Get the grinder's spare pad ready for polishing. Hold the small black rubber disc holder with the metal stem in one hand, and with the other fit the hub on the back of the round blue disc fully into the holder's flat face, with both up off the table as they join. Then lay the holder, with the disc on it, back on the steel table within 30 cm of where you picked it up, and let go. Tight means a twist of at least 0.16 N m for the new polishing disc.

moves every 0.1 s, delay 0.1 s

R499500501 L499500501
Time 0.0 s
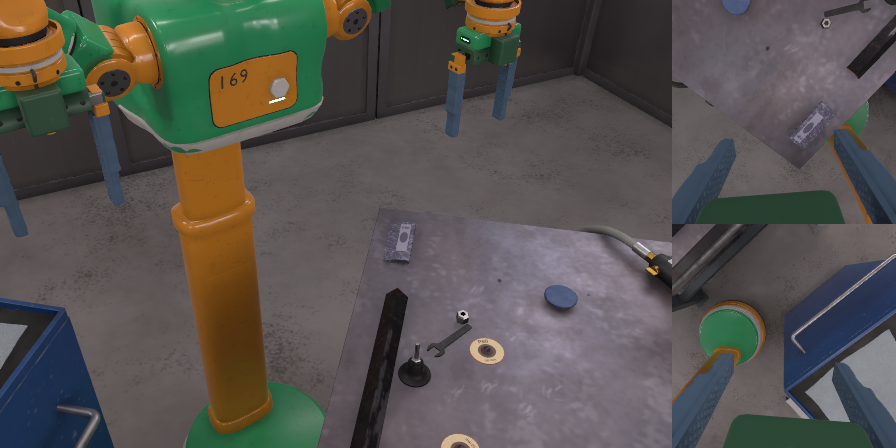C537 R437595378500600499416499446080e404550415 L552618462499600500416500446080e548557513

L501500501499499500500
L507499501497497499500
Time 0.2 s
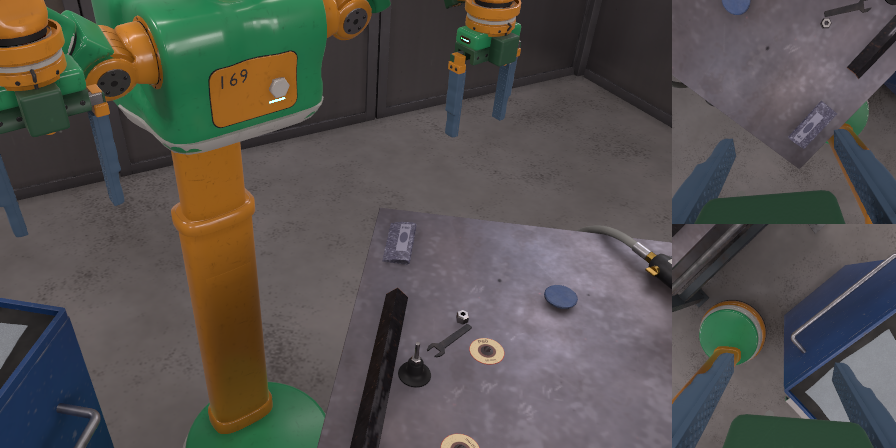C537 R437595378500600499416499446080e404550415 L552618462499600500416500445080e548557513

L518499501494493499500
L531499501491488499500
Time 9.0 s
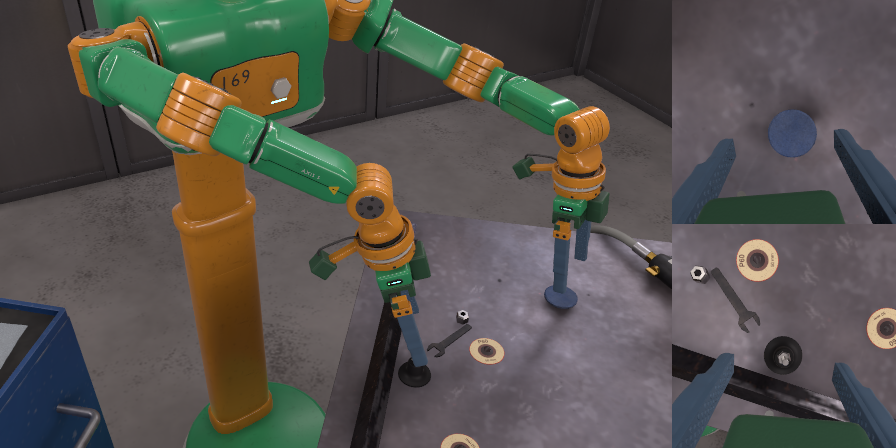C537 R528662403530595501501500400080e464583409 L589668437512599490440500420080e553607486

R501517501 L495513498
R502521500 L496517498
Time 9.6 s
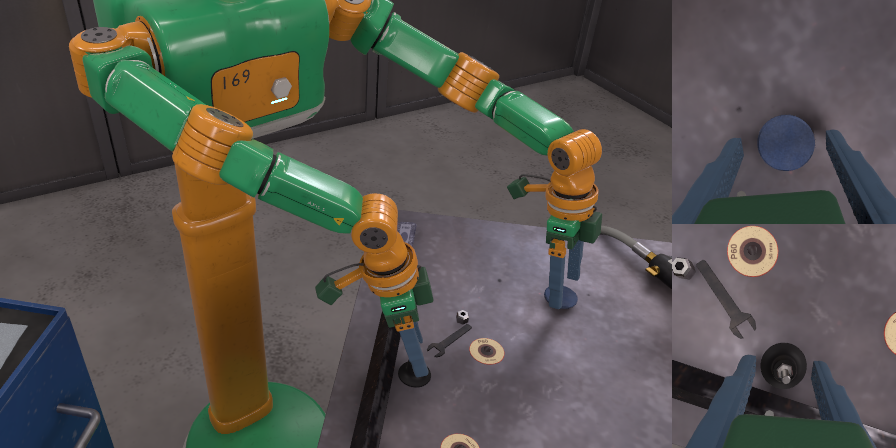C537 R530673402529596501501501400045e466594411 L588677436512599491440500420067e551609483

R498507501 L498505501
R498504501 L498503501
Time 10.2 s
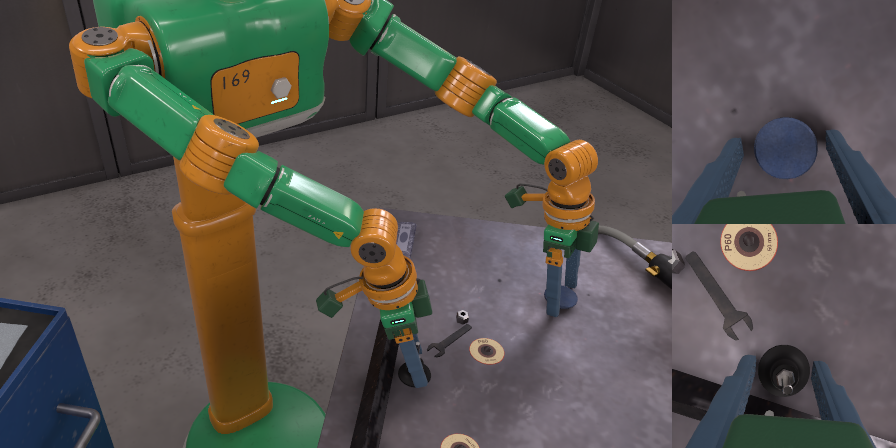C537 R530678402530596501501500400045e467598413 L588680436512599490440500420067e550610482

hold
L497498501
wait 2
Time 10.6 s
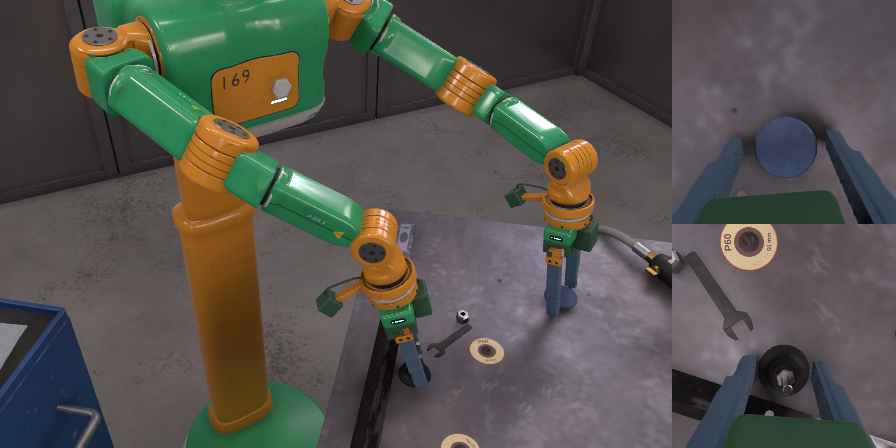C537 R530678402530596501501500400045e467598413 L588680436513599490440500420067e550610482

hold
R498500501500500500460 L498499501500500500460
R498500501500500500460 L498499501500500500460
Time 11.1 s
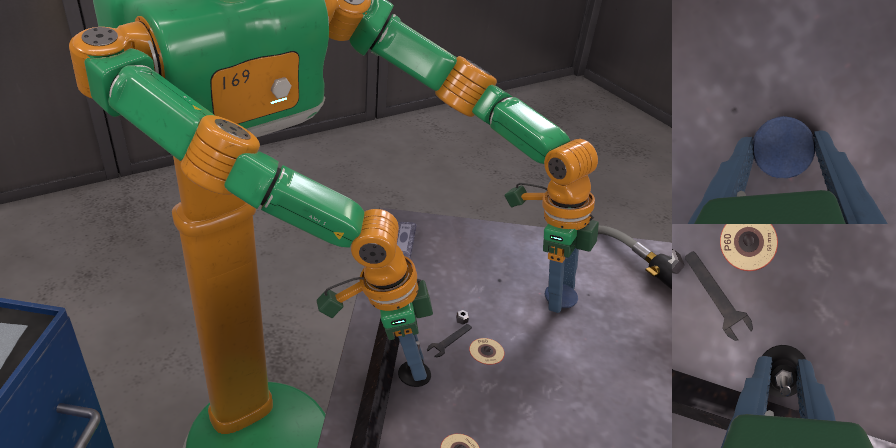C537 R530678402529596501501500400019e467598414 L588680436512599490440500420048e550610482

L498499501500500500490
L498499501500500500490
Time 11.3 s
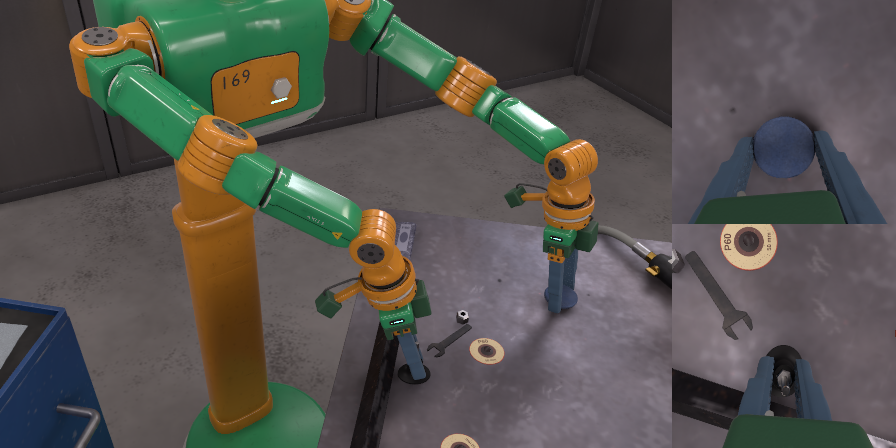C537 R530678402530595501501500400015e466597413 L588680436512599491440500420048e550610482

hold
hold
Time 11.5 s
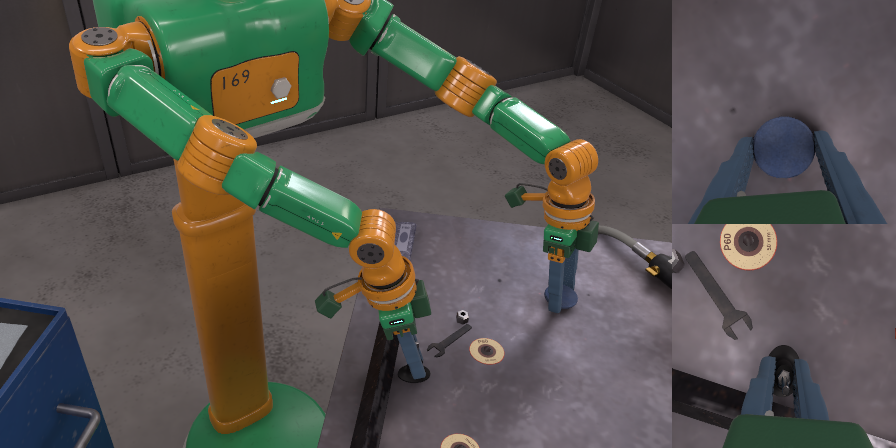C537 R530678402530595501501500400013e467597413 L588680435512599491440500420048e550610482

hold
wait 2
R498495501501500499500 L497494501499500501500
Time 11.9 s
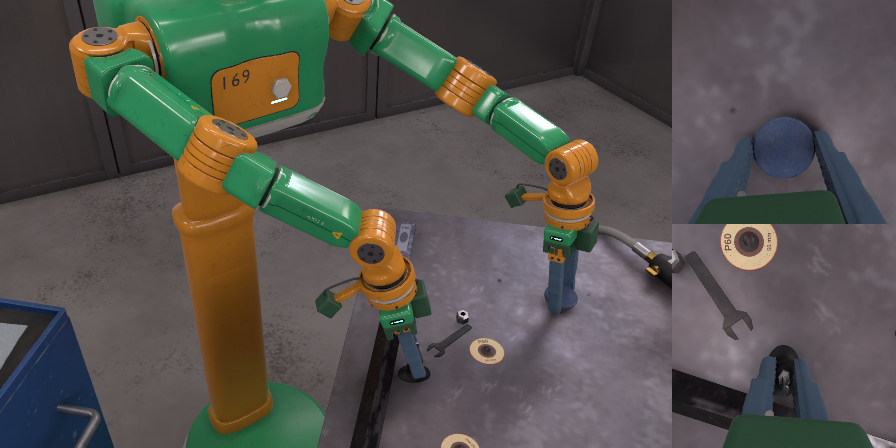C537 R530678402530595501501500400013e467597413 L588680435512599491440500420048e550610482

R497489501502500498500 L496488501497500502500
R496482501506499495500 L493482500493500505500
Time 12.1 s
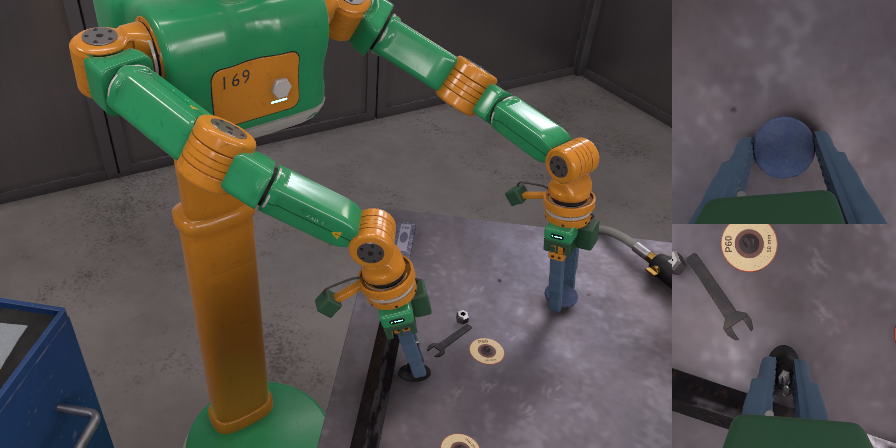C537 R530677402531595502501501400013e466597412 L588679435511599490440498420048e550610482

R495476501509498493500 L490477499489500508500
R494473502511497491500 L486474498487500511500
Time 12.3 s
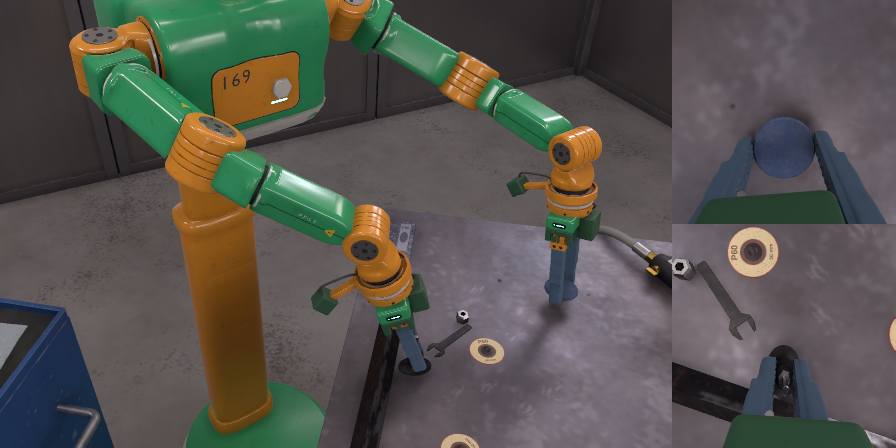C537 R530671402536593508502507400013e462594407 L586673435505598482441489420048e552609488

R494472502512497489500 L484472497486500512500e506492519
R495470502513498488500 L481470496486500512500
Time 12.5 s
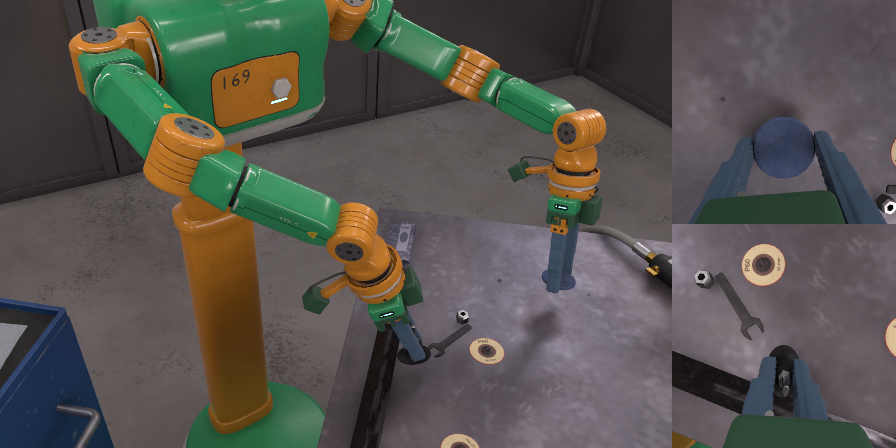C537 R529667402541590514505513401013e459593405 L584669435499597475442479421048e553609490

R495469502513498489500 L479469495485500512500
R495468502513497489500 L477469495485500513500
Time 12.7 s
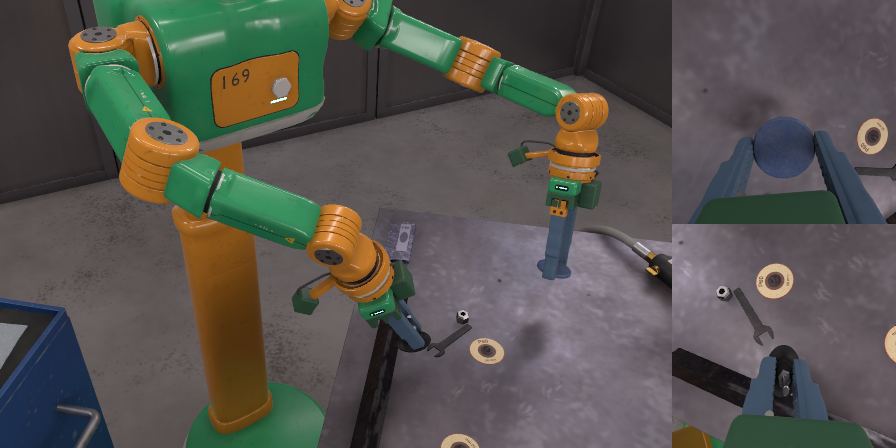C537 R528661402548585522507521403013e453592401 L580663434492594466444467424048e554607495

R495467503513497488500 L475468495485500513500
R495467503513497487500 L473468494485500513500
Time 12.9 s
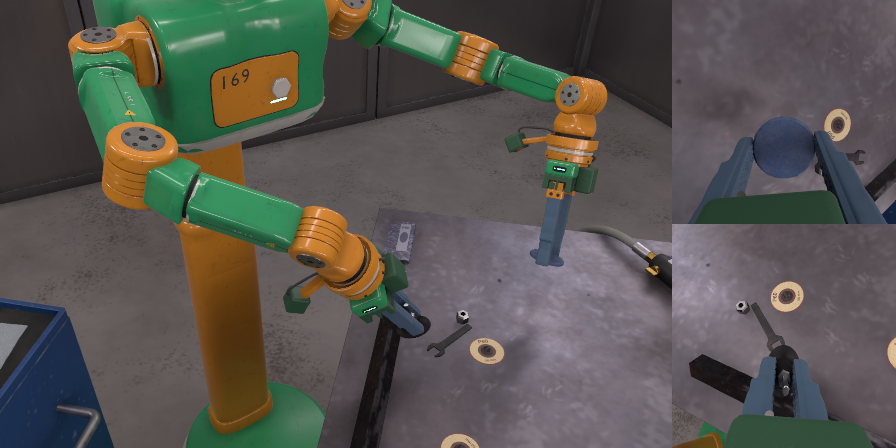C537 R527654402554579530511529405013e449592399 L576657433483588456448454428048e555607500

R495467503513498488500e486502495 L472468493485500513500
R495467504513498488500 L471468492486500513500
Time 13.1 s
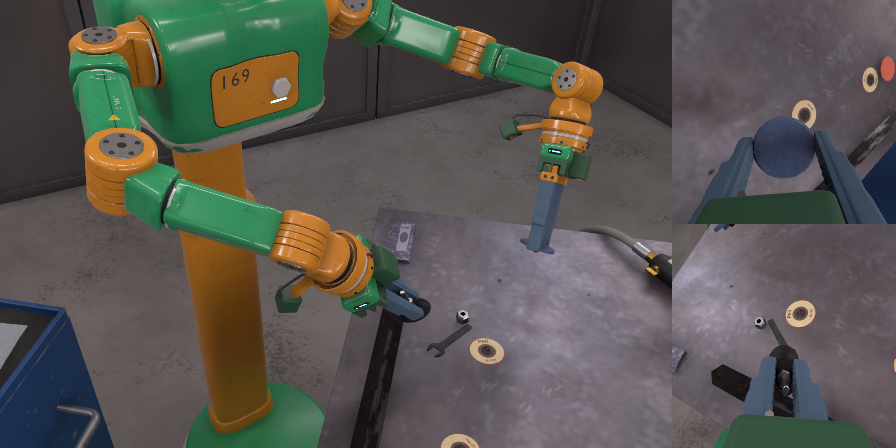C537 R526645402561569539516538409013e442593397 L569649431474580445454440434048e554606506

R495467504512498488500 L470468492486500513500
R495468504512498487500 L470469492485500514500
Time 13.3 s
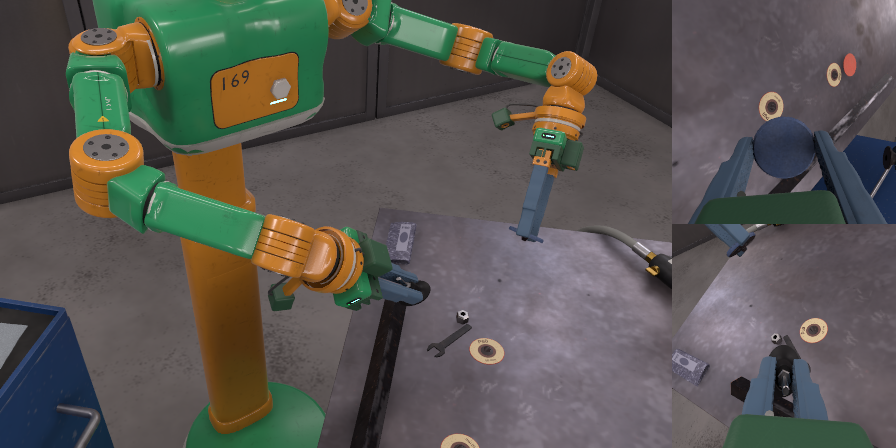C537 R526639403566560545520543412013e439594396 L564642430468572438460431440048e554606509

R496469505512498487500 L470470492485500514500
R497471506512498488500 L470471492485501513500
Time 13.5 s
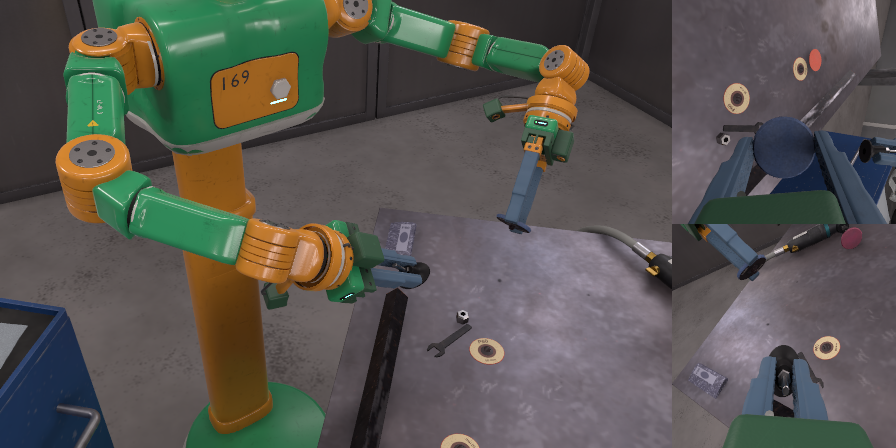C537 R525634403570552549524547415013e438594396 L559638429463564433466423446048e553606511

R497472505512498488500e498515503 L470472492485501513500
R497474505512498487500e500518504 L472474491485500513500
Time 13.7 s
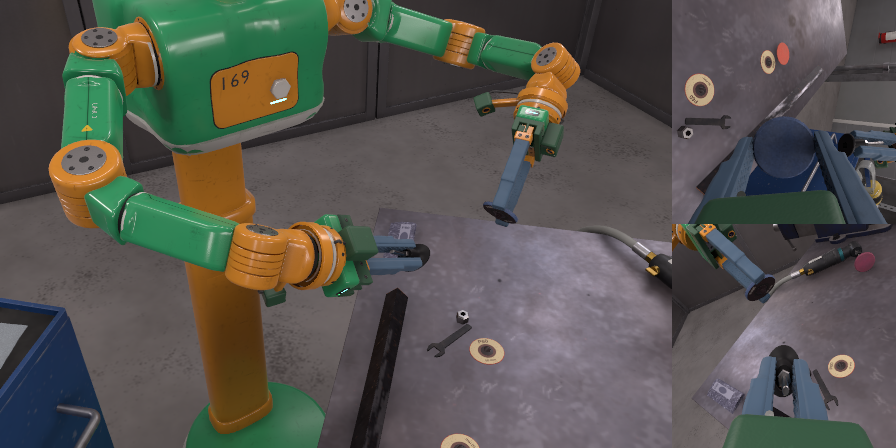C537 R525628404573542554530552420013e436596396 L553632427458553427473415454048e552607514

R498477506512498487500e501518505 L473476491485500513500
R499480507512498487500e503518506 L474479491485501513500
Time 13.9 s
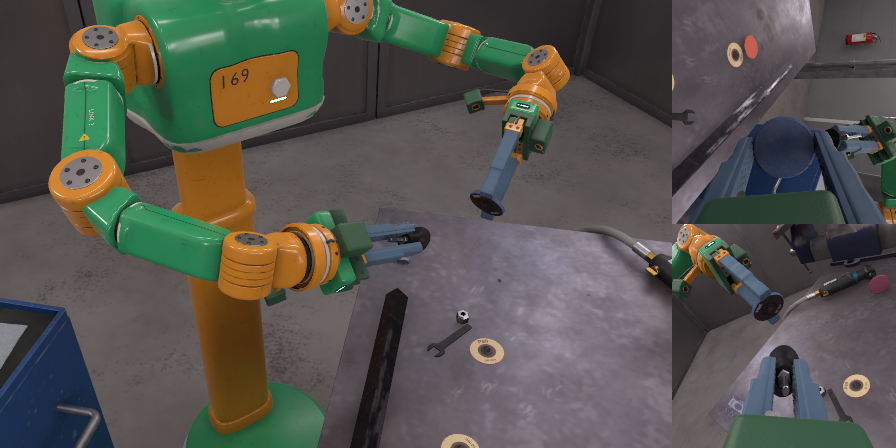C537 R525621405576528559537556426013e436601397 L547625425453538421483408465048e550610517

R500482507512499487500e505519507 L475481492485501513500
R500485507512499487500e506519509 L478483492485500513500
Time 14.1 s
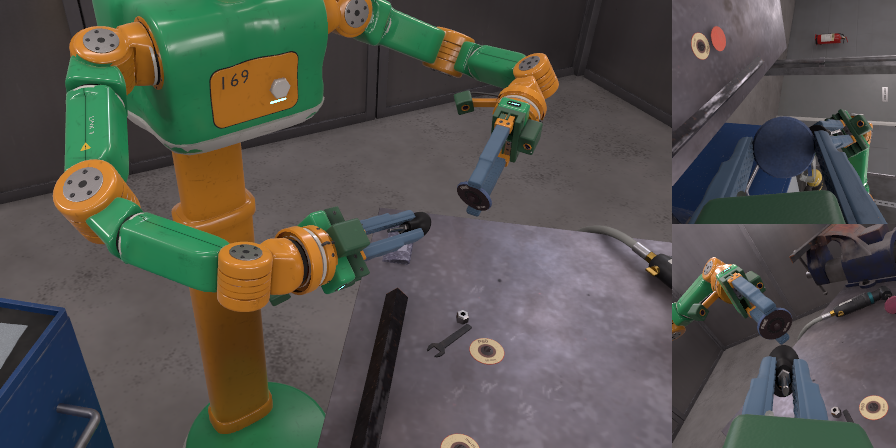C537 R525619406577519561541558430013e436603398 L543622423450529418490404473048e549612517

R501488507511499488500e508519511 L480485492486500513500
R502491507511500488500e511519511 L484488492487500512500
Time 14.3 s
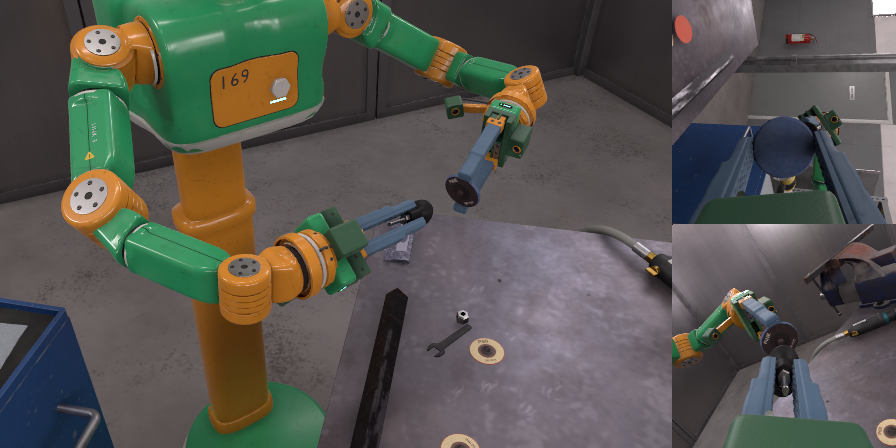C537 R525616407578507562547559435013e437607400 L539619422449515416499402483048e546616517

R503494507510500489500e512517512 L487491493488500511500
R502497506507500491500e511513511 L491495495490500508500
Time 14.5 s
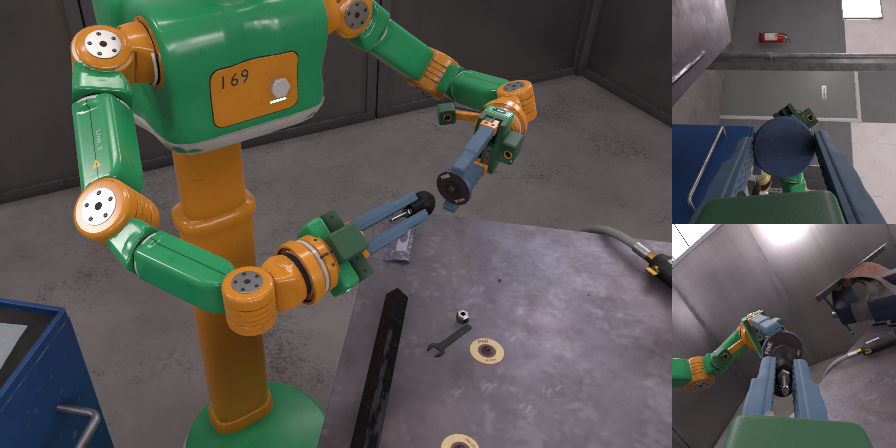C537 R526614409578493562553560441013e440613403 L535616419448500415510401494048e542623514

R501499505505500494500 L493498497493500506500
hold
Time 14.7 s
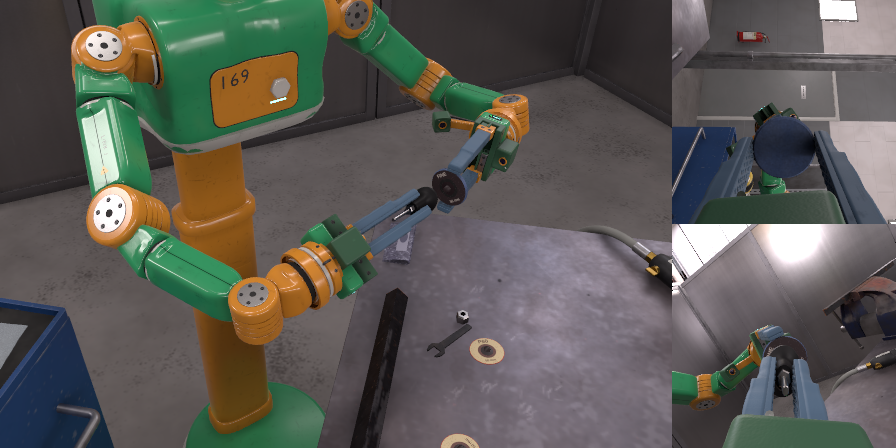C537 R527614410577487562556560443013e441615405 L534615419448493415515401499048e539625513

hold
hold
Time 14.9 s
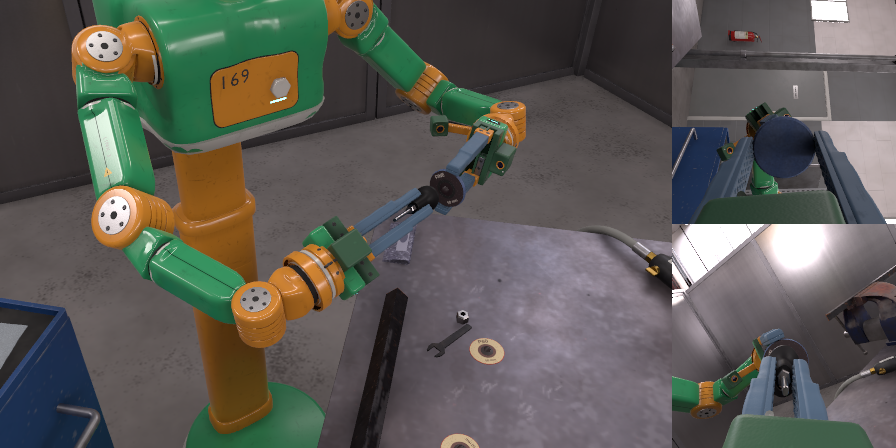C537 R527614410577486562557560443013e442615405 L534615418448492415515401500048e539626513

hold
hold
L499500500
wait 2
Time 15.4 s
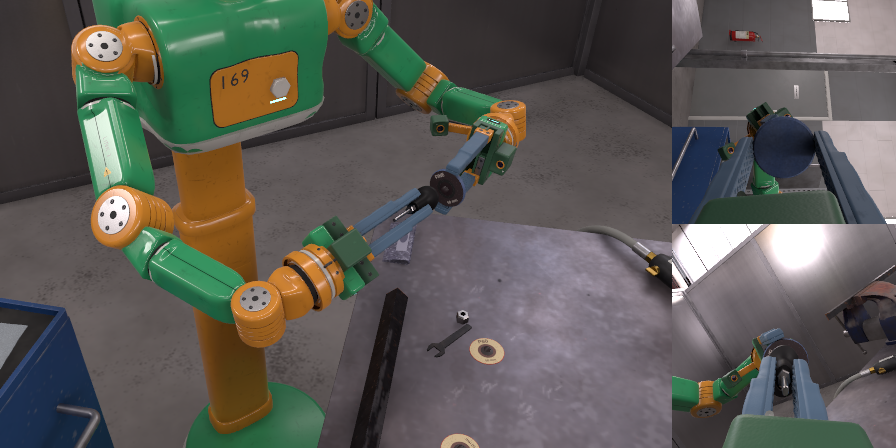C537 R527614410577486562556560443013e442615405 L534615418448492415515401500048e539626513

hold
R500500503
R502500505501499499500
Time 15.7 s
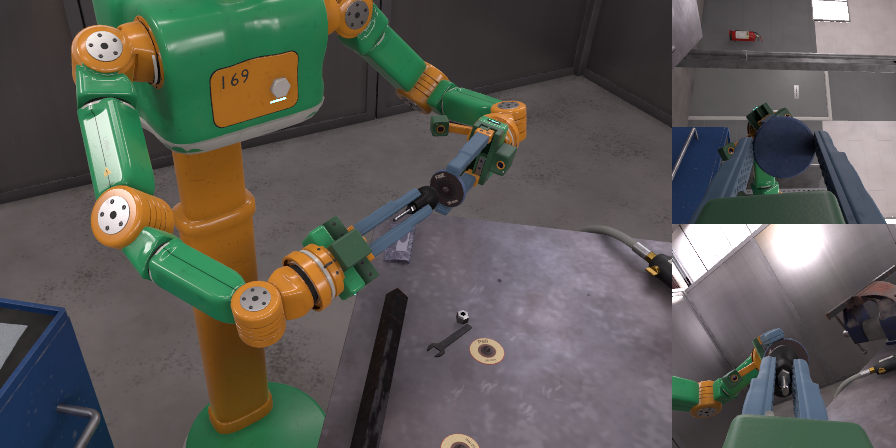C537 R527614410577486562556560443013e442615405 L534615418448492415515401500048e539626513

R506501507e512503507
R509501509502499499500
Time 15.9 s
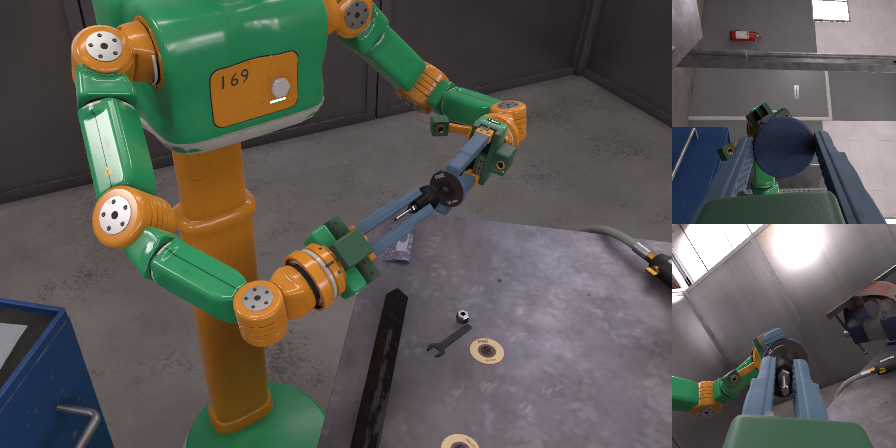C537 R528614411577485562557560444013e442615405 L534615418448492415515401500048e539626513

R510501510502500499500
R508501510501500499500
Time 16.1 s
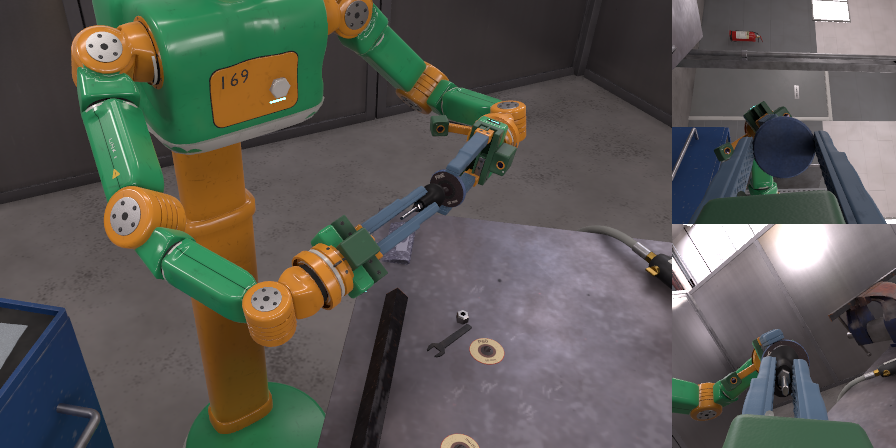C537 R530614412576484563558560445013e445616407 L534615418448492415515401500048e539626513

R505500508
R503500507
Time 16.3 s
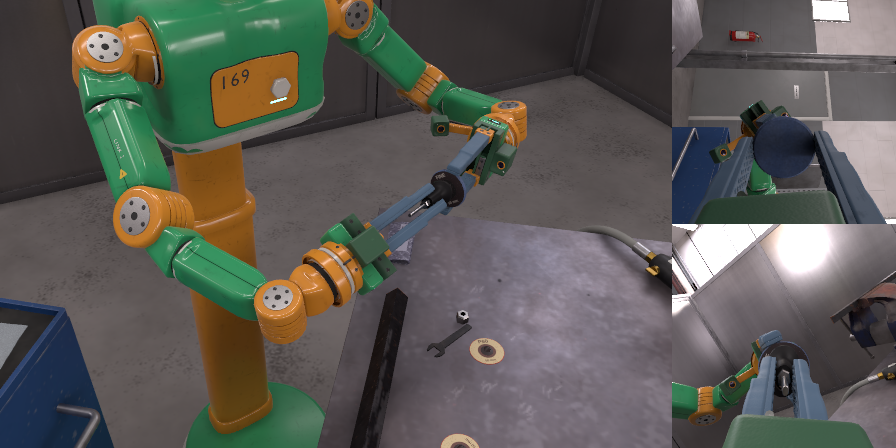C537 R532615414576483562558560446013e447617408 L534615418448492415515401500048e539626513

R502500506
R502500505
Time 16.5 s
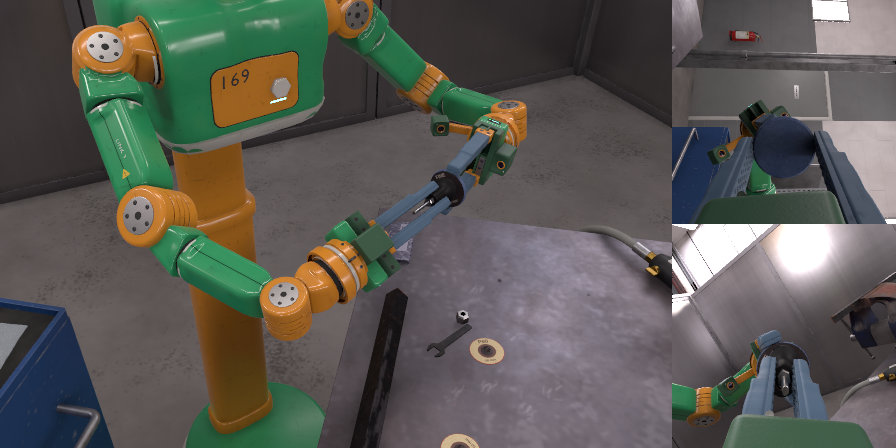C537 R533615415576483562558560445013e448617409 L534615418448492415515401500048e539626513

R501500504
hold
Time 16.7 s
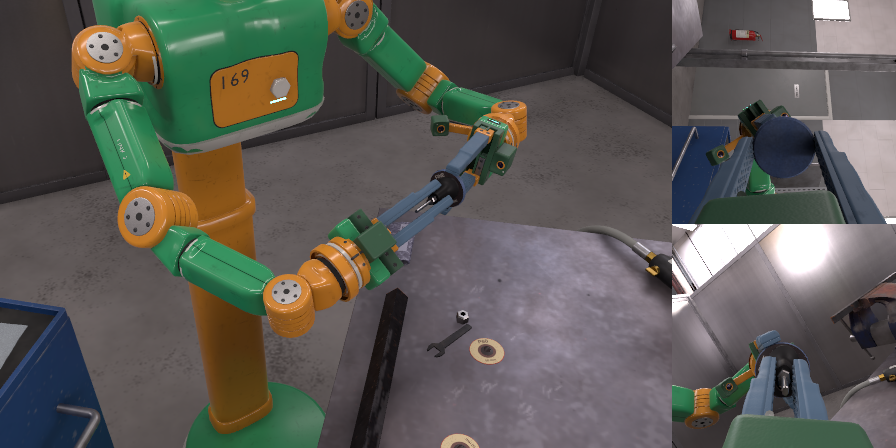C537 R534615416576482562558560445013e448617409 L534615418448492415515401500048e539626513

R499500503
hold
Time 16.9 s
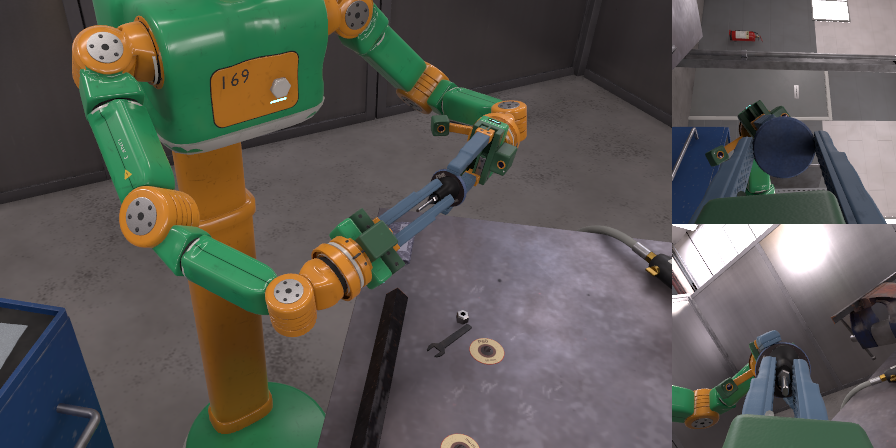C537 R534615417576482562558560445013e448618409 L534615419448492415515401500048e539626513

hold
R499500502505500506500 L498499499495500493500
R499500502510500513500 L498499499489500487500
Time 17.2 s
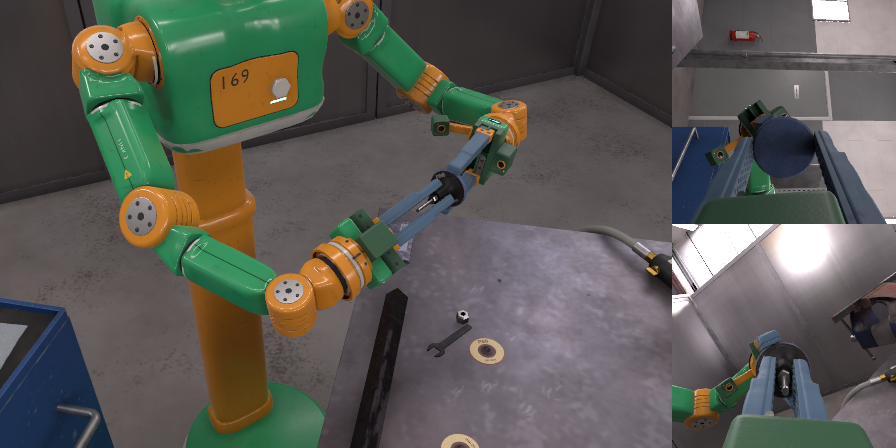C537 R534615417576482562558561446013e448618409 L534615419448492415514401500048e539626513

R499501502513500516500 L497499499487499484500
R498501502513500516500 L497499500487499484500
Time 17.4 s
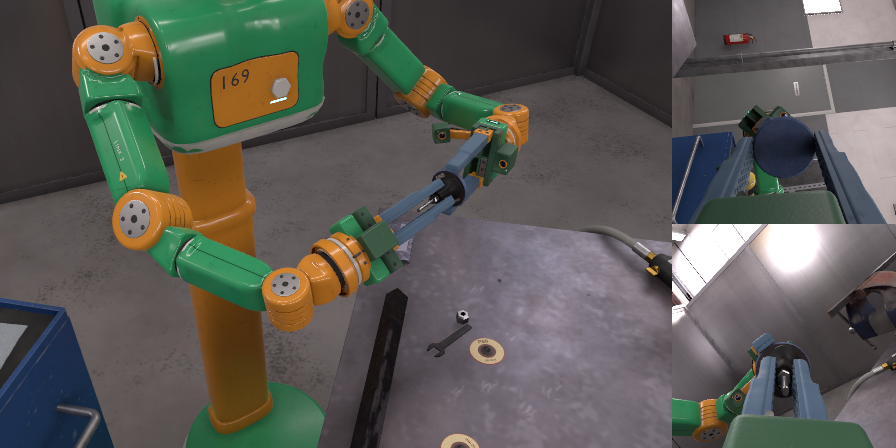C537 R535615416579486559548574453013e445619409 L535615419447489416501401512048e537628511

R498501502513500516500 L497499500486499483500
R499500502512500516500 L498499499486499483500
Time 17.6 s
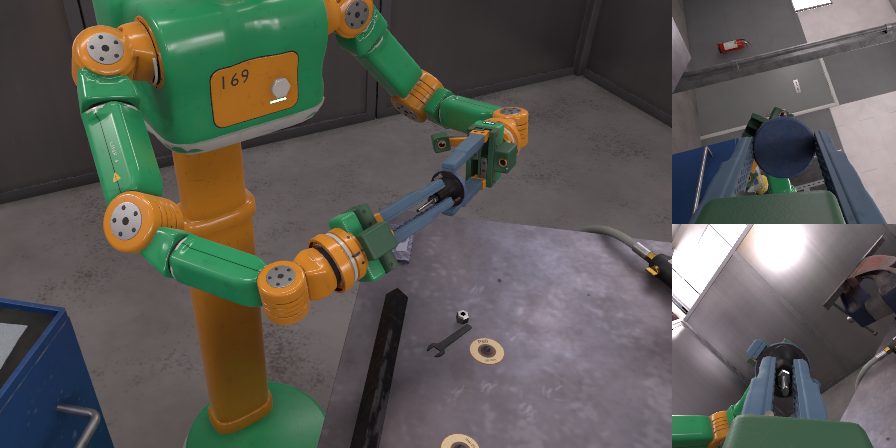C537 R535615416581489558539583460013e442619408 L534615419446487417490403522048e536629509

R499500502512500516500e492493492 L498499499487499483500e499502491
R498501502513500516500 L498500499487499483500
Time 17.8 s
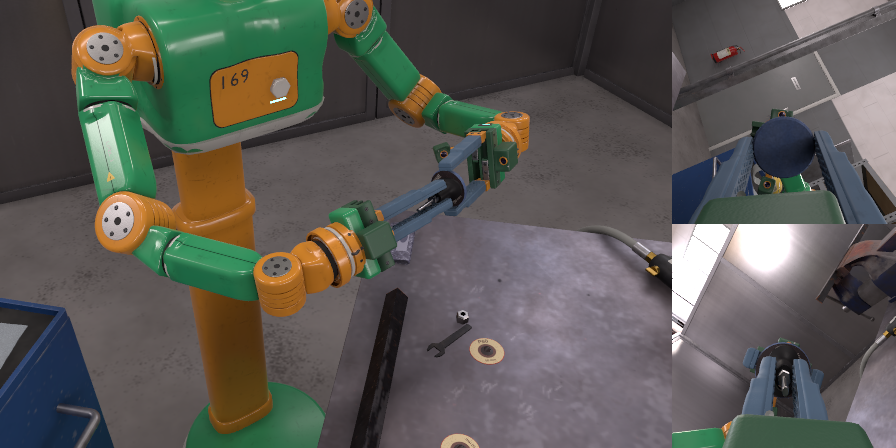C537 R535615416582492556532588466013e441619407 L535615419446485417482406529048e536630508

R498501502513500516500 L497500500487499483500
R498501502513500516500 L498499500487499483500
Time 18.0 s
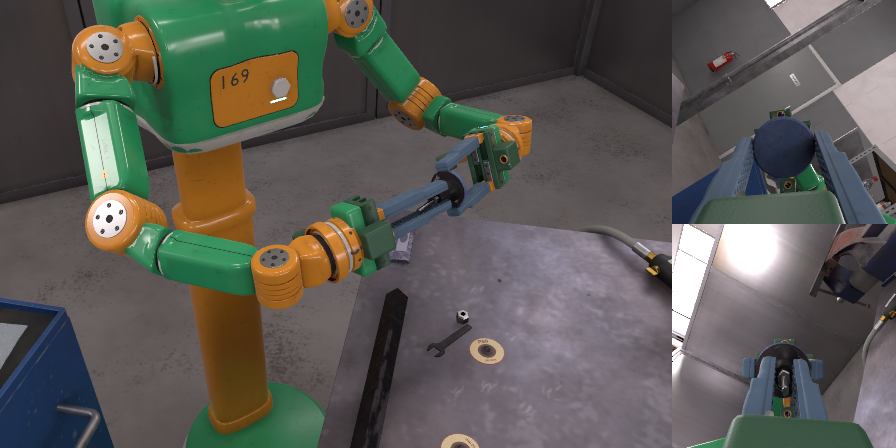C537 R535615416584497555519595477013e438617405 L534615419444483419468414540048e535631506

R498500502512500516500 L498499499487499483500
R498501501512500516500 L498499499487499484500
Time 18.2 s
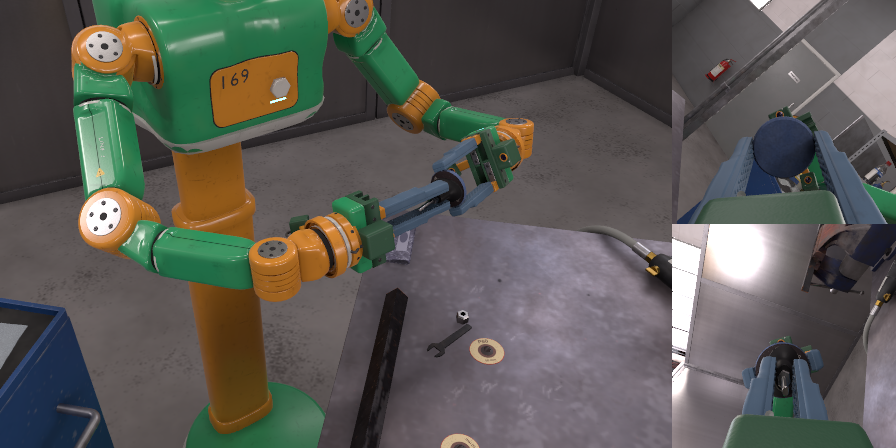C537 R535615416584501554508599486013e437615404 L534615419443482420459422547048e535631504

R498501502513500516500 L498499499487499484500
R498501502513500516500 L498499500487499483500
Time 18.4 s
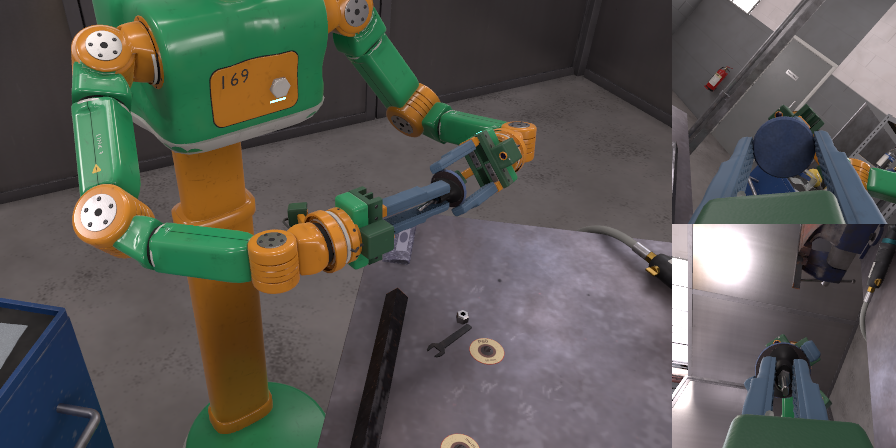C537 R535616416584505554497600495013e437613403 L534615419441481422450432554048e534631502

R498501502512500516500 L498499500487499483500
R498500502512500516500e503484492 L498499500487499483500
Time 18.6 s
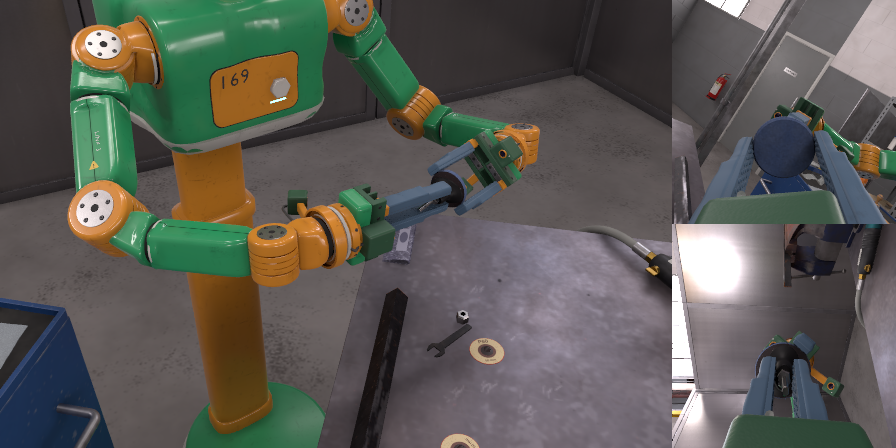C537 R535616416584508554489599503013e436612402 L534615419440480423444441558048e534632501

R498500502512500516500 L498499500487499483500
R498501502513500516500 L498499500487499483500
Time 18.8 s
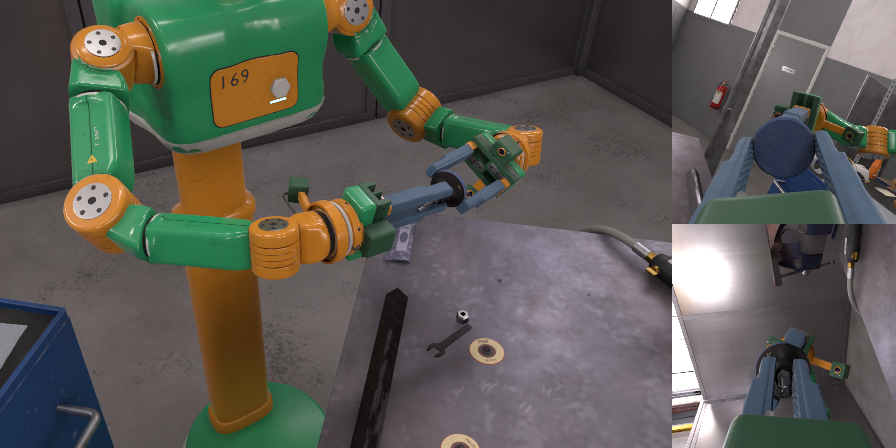C537 R535616416583513554478597512013e436609400 L534615419438480424438454563048e534632500

R498501501513500516500 L499499500487499484500
R498500501512500516500 L499499500487499484500
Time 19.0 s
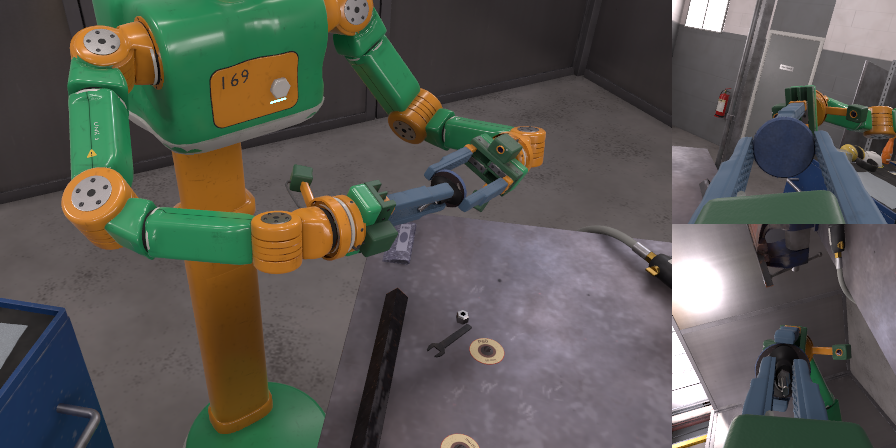C537 R535616416582517555465591523013e437605399 L534615419436480426432471567048e535631497

R497500502512500516500 L498499500486500484500
R497500502513500516500 L498499501486500483500
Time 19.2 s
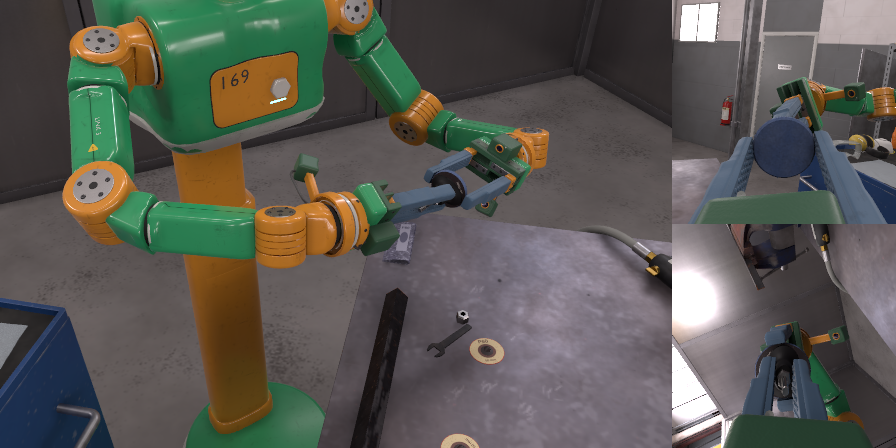C537 R535616416580521556458586529013e438604399 L534615419435480427429481568048e535631496

R497500502514500516500 L498499501486499483500
R497500502513500515500 L498499501487499484500
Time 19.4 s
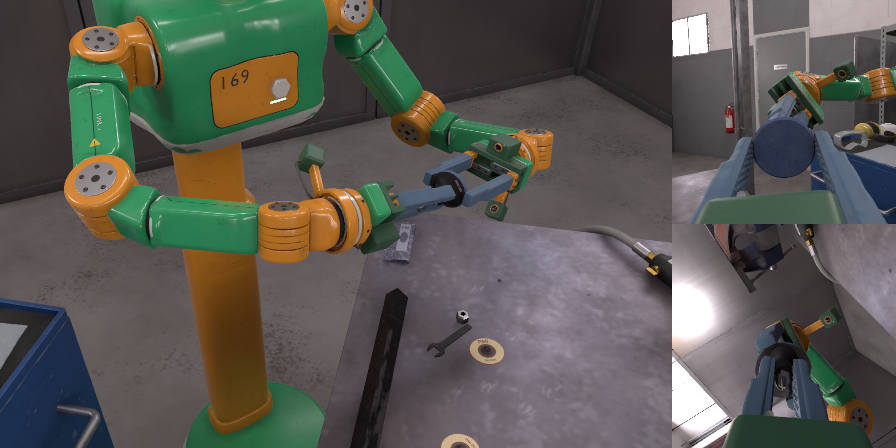C537 R535616416578524558449578537013e439602398 L534615419433480429428496569048e535631495

R498500501508501510500 L498499500492499489500
L498499501497500495500
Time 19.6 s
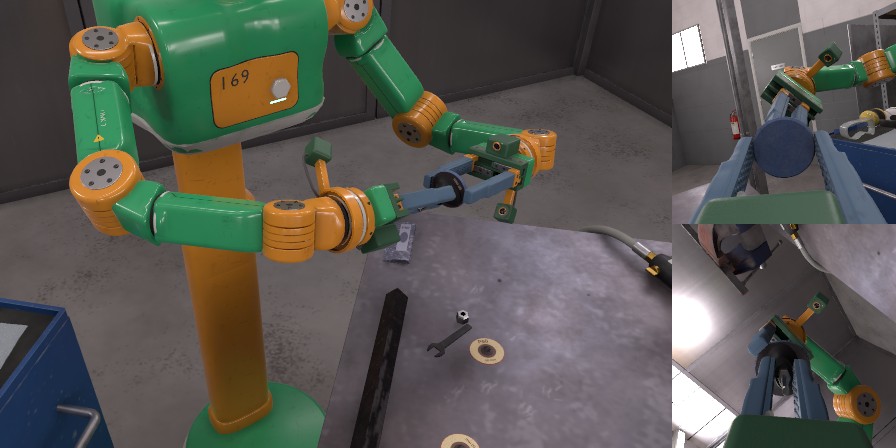C537 R535616417576526560442569544013e441600398 L534615419431481430428509569048e536630493

R498501501500500502500
hold
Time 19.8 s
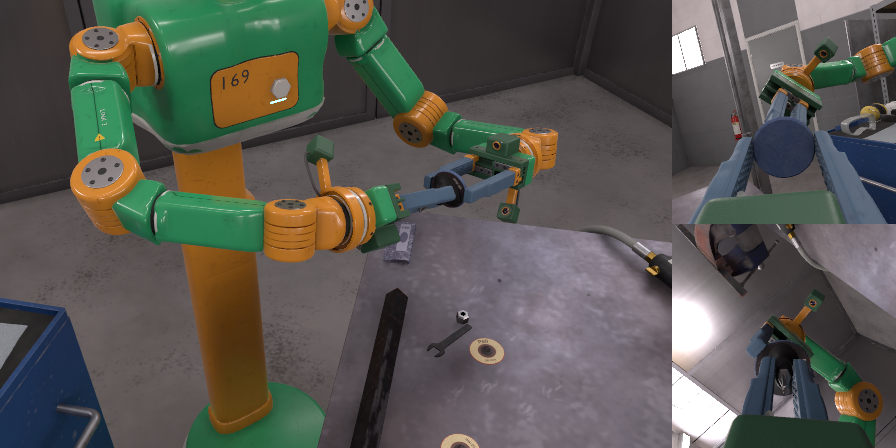C537 R535616417576526560442568544013e441600398 L534615419431482430428510568048e536630493

hold
R498501500
R497501499
R496500498
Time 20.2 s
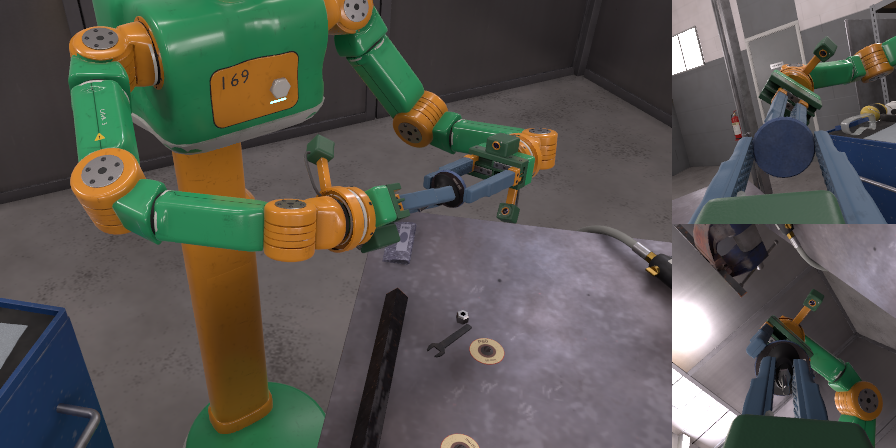C537 R535616417575526560441568544013e441600398 L534615418431482430428511568048e536630493

L499499501
hold
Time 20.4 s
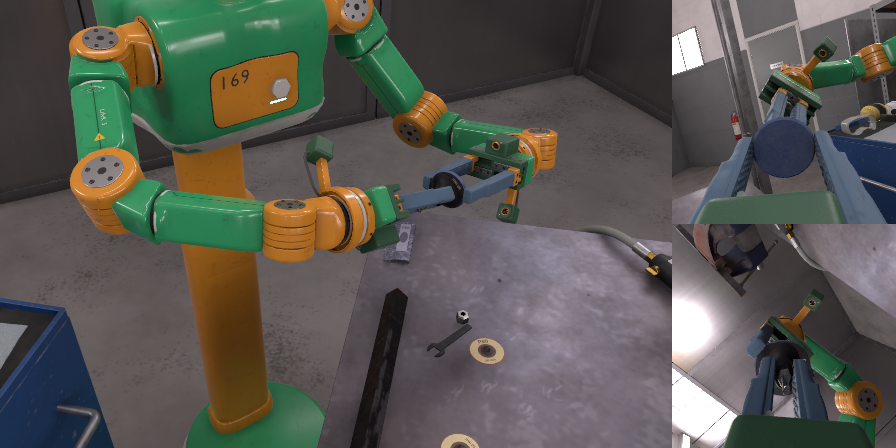C537 R534616416575526560441567545013e441600398 L534615418431481430428511568048e536630493

hold
L500500502499500499522
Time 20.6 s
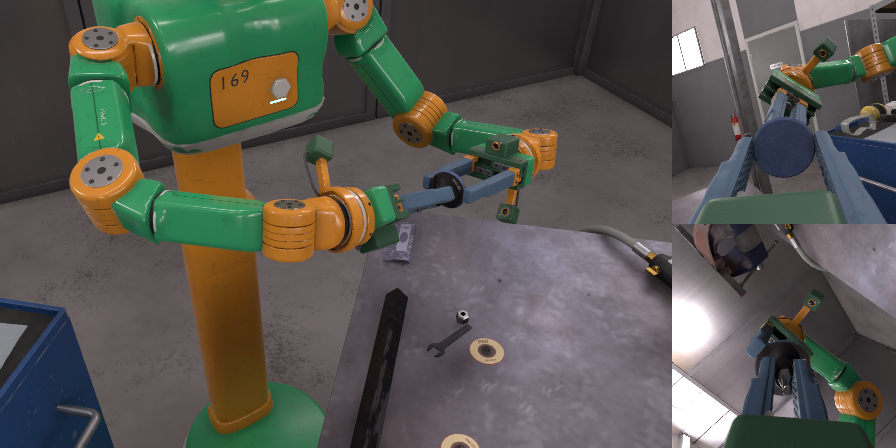C537 R534616416575526560441567545013e441600398 L534615418431481430428511568048e536630493

hold
hold
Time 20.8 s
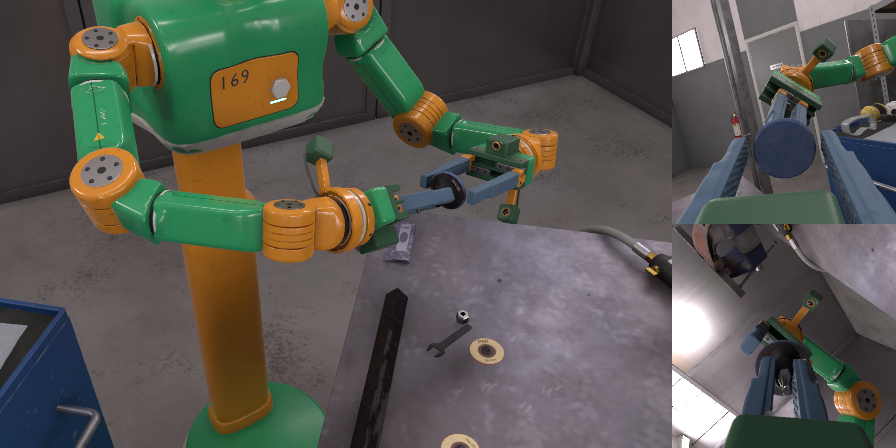C537 R534616416575527560441567544013e441600398 L534615418431481430428512568069e536630493

L498499501
hold
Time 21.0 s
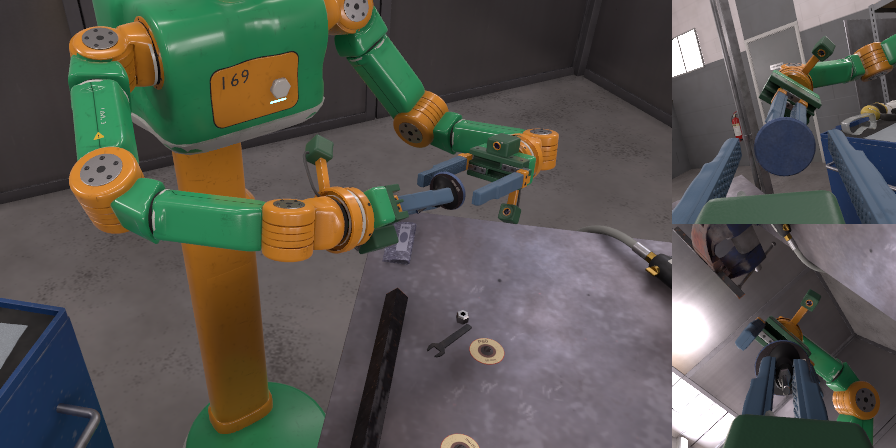C537 R534616416575527560440567544013e441599398 L534615419431481430428512568070e536630493

R499500502 L499500502
R499500501 L500500503
